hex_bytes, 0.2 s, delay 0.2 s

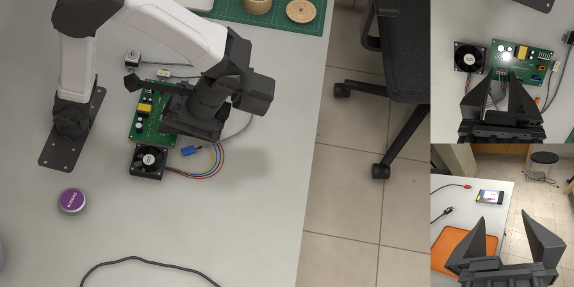R -196 1046 46, 90 44 5, 13 -14 -98, 75. L -58 1135 708, -30 95 7, 19 -1 98, 36. Camera 1184, 3 86 50, 100 -3 0

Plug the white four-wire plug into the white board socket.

8008008008008008000008487FA7218087B3805859
